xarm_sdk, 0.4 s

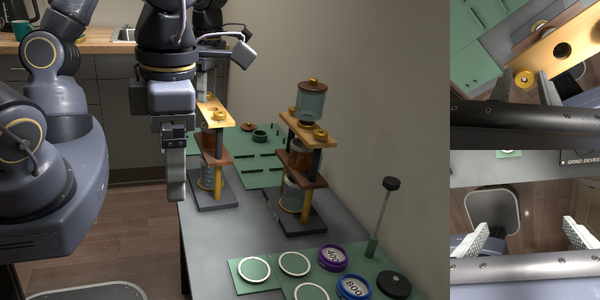R 303 -321 272, 0 0 -100, 0 -100 0, 110. L 420 65 231, 0 0 -100, -60 -80 0, 37. Base. Camera 276 -710 503, 22 86 -47, 97 -22 4
right.set_servo_cartesian([302.9, -321.1, 271.8, 180.0, 0.1, 0.0])
right.set_gripper_position(850)
left.set_servo_cartesian([419.9, 64.6, 231.3, -180.0, 0.1, -36.8])
left.set_gripper_position(283)
base.move(0.0, 0.0, 0.0)

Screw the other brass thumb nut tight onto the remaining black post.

right.set_servo_cartesian([303.0, -321.0, 271.8, 179.9, 0.1, 0.0])
left.set_servo_cartesian([419.8, 64.3, 231.8, -179.9, 0.2, -1.4])
base.move(0.1, -0.1, 0.0)
